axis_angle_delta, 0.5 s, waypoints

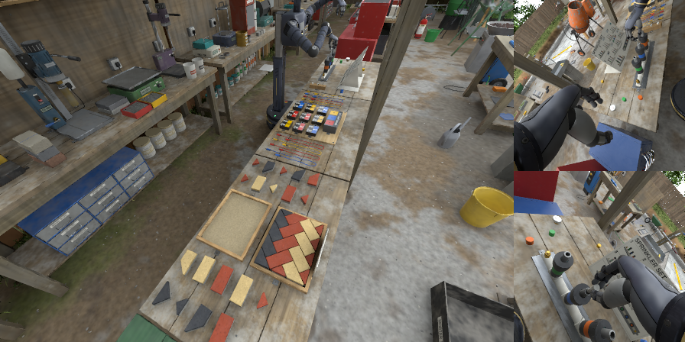R 440 -1 239, 0 1 -100, 86 52 1, 8, tips 15 34 125, 24 56 126, 7 56 125, -10 43 56, -22 41 51. L 369 480 423, 0 -1 -100, -71 71 -1, 60, tips 15 -10 124, 24 -84 125, 6 -84 125, -10 -40 66, -22 -39 59. Base. Camera 864 -2421 959, -34 60 -72, 89 45 -5

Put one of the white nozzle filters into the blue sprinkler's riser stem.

right position: 0.0 0.0 -2.9; gripper: 0.0; thumb: 0.1 1.2 -0.4; index: -0.2 -0.7 -0.2; middle: 0.0 -0.6 -0.3; ring: 0.0 -0.1 0.0; little: 0.0 0.0 0.0
left position: 0.0 0.0 0.0; gripper: 6.0; thumb: 0.0 0.0 0.0; index: 0.0 0.0 0.0; middle: 0.0 0.0 0.0; ring: 0.0 0.0 0.0; little: 0.0 -0.1 -0.1
base: 0.0 0.0 0.0
